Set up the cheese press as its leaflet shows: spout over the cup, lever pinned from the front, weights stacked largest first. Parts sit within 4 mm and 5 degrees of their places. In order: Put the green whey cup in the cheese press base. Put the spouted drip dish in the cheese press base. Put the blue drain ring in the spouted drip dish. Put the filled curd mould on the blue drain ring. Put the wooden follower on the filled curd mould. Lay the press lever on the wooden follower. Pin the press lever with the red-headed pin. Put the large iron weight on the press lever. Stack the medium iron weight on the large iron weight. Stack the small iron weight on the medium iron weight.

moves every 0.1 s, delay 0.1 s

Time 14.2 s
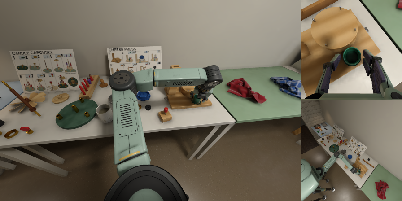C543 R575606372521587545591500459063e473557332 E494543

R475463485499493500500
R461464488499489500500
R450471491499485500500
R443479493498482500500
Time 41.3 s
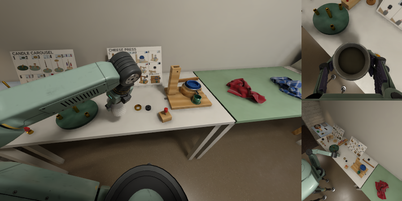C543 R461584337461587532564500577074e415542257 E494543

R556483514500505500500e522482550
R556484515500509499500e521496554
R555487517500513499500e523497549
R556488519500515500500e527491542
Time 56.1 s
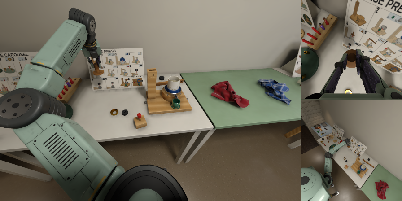C543 R416565401471587541581500558022e425549294 E494543

B507458500
B508456500
B508456500
B507455500
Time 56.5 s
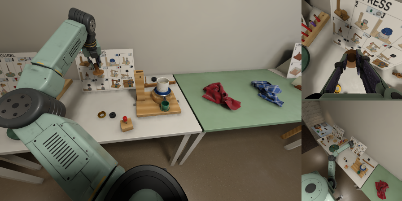C543 R416565401471587541581500558022e425549294 E494543

B507454500
B508454500
B508454500
B508456500
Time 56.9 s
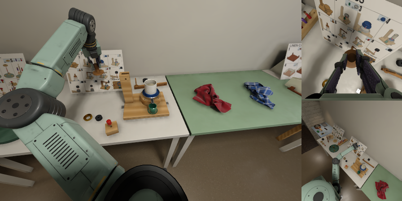C543 R416565401471587541581500558022e425549294 E494543

B507456500
B507457500
B507458500
B507459500
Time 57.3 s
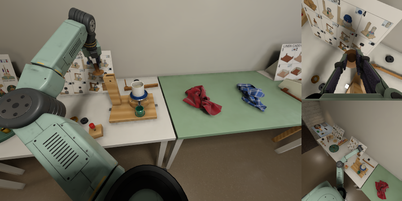C543 R416565401471587541581500558022e425549294 E494543

B507460500
B507461500
B506463500
B506464500
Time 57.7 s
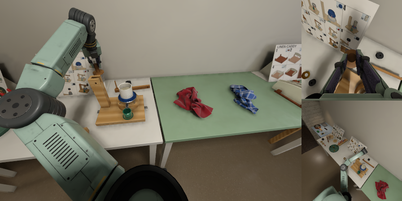C543 R416565401471587541581500558022e425549294 E494543

B506467500
B505469500
B504471500
B504474500
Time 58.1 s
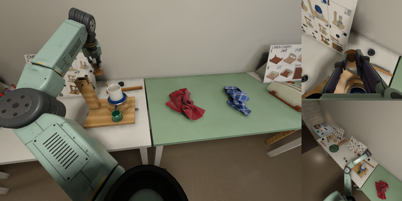C543 R416565401471587541581500558022e425549294 E494543

B504477500
B504479500
B503481500
B503485500
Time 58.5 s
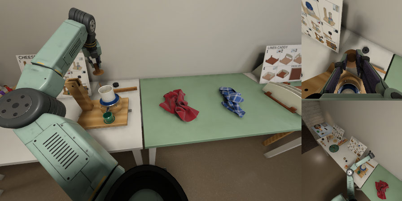C543 R416565401471587541581500558022e425549294 E494543

B502488500
B502490500
B501493500
hold
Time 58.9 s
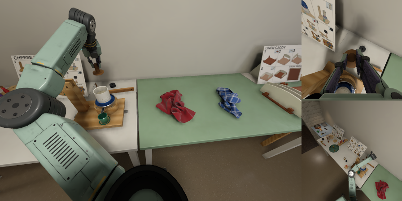C543 R416565401471587541581500558022e425549294 E494543

hold
hold
R503497492
R507494482
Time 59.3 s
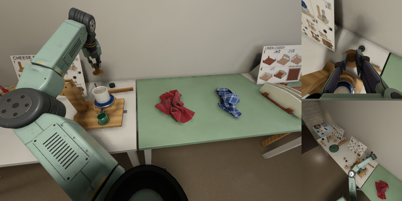C543 R416565401471587541581500558022e425549294 E494543

R511490470
R514488461
R516488455
R518489452
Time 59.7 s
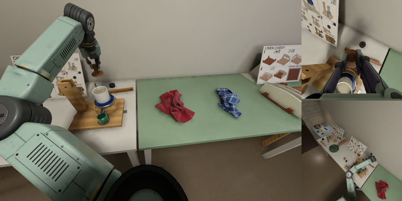C543 R420561389470586541581500558022e420548284 E494543

R518491451
R518494452
R514504463
R510513474e492511483
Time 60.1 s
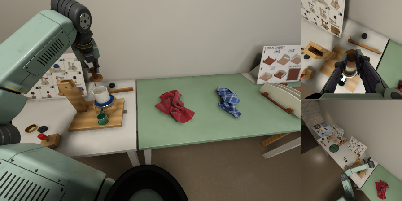C543 R427557368470586542581500558022e415546268 E494543

R505517486
R501516495
R500510500
hold
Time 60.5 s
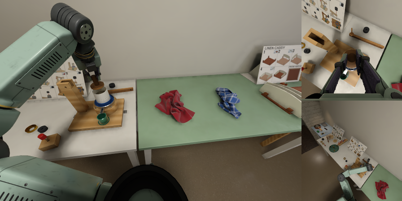C543 R430563360471586541581500558022e412551263 E494543

hold
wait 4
R500501499
R500503499500501500500
R501505499
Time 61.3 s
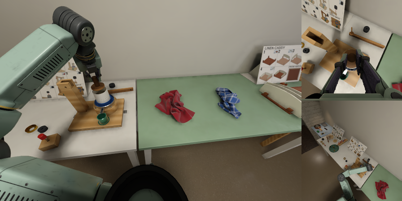C543 R430564361471587541581500558022e412551263 E494543

R501506499
R501506500
R501506500
R501505500
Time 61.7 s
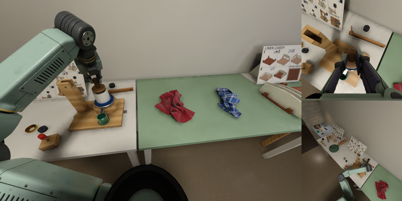C543 R430567360471587541582500558022e412553262 E494543

R500505499
R500506499
R500506500
R500505500
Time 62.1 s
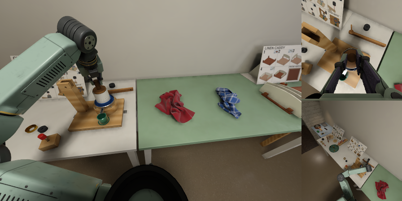C543 R431569360471587541582500557022e411554262 E494543

R500505500
R500506500
R500506500
R500506500
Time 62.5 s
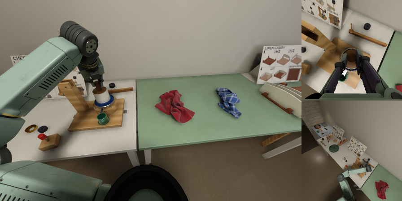C543 R431572360471587541582500557022e411555261 E494543

R500505500
R500505500
R500506500
R500506500
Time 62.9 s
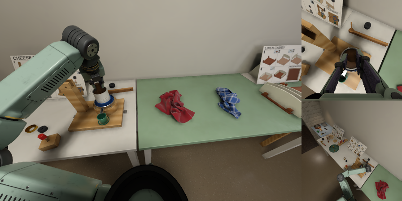C543 R431574360471587541582500557022e411556261 E494543

R500505500
R500504500
R500503500
hold
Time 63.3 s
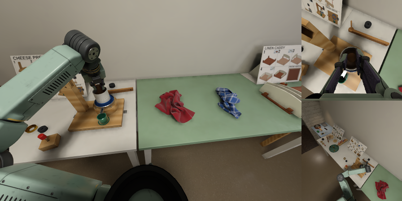C543 R431576360471587541582500557022e410558261 E494543

hold
R500500500
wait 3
R500500500500500500516
hold
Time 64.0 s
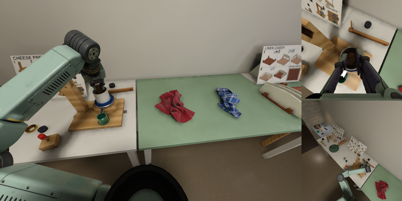C543 R431576360471587541582500557022e410558261 E494543

hold
hold
hold
hold
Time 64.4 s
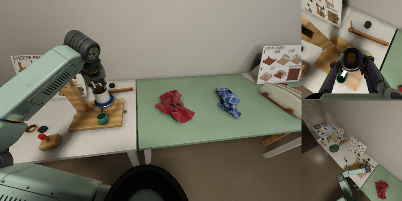C543 R431576360471587541582500557039e410558261 E494543

R500499500
R503492496
R506484492
R509474489500499500500
R511468493500497499503
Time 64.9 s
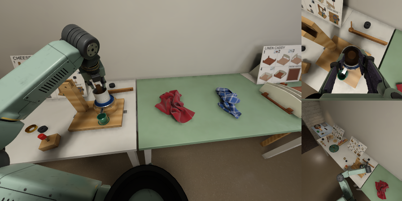C543 R432571358471587541582500558039e411556260 E494543

R512475514499491498500
R512487537499485497500
R511502551498479497500
R509513552498476496500
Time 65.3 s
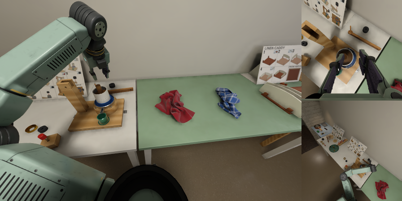C543 R437563367468588535571498570041e416546269 E494543

R508519550499474496500
R507524549499473496500
R507528546499473496500e532511555
R506532543499473496500
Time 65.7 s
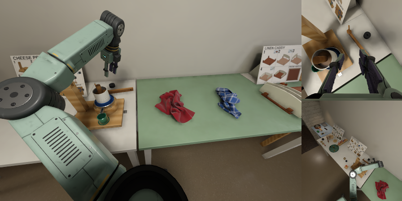C543 R441571388464592517538498592041e429542294 E494543

R505537540499473496500
R504541537500474496500
R503546531500476497500
R501547523500480498500
